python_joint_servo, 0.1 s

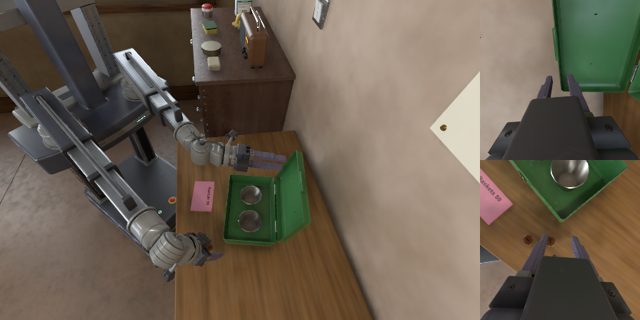R joints 7 113 143 28 -88 -86, 725 -140 40, 10 46 -88, 98 -21 0, 48. L joints -17 67 78 -81 -51 -5, 769 136 222, 83 54 -12, -10 -6 -99, 30. Torso joints 521. Camera 924 -309 799, -35 51 -78, 81 59 3
right.servo_j([0.122, 0.113, 0.143, 0.490, -1.530, -1.492])
right.gripper.move(0.048)
left.servo_j([-0.303, 0.067, 0.078, -1.421, -0.884, -0.093])
left.gripper.move(0.030)
torso.move(0.521)

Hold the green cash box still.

right.servo_j([0.122, 0.113, 0.143, 0.489, -1.531, -1.493])
left.servo_j([-0.303, 0.067, 0.078, -1.420, -0.885, -0.094])
